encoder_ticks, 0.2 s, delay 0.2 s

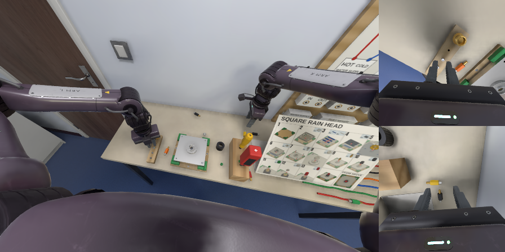R joints 103 27 -127 70 -65 22 -133, 592 -236 100, 0 0 -100, 100 -5 0, 50. L joints 105 57 -125 120 -66 -3 -2, 388 247 70, 0 -1 -100, 48 -88 0, 18. Torso joints 784. Base. Camera 128 14 635, 58 9 -81, 16 -99 0
3226,2359,602,2843,1314,2293,530,50,3243,2698,626,3409,1294,2009,2025,18,784,0,0,2048

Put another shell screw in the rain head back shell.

3228,2360,603,2845,1312,2293,530,50,3213,2696,635,3400,1301,1986,2019,18,783,0,0,2048
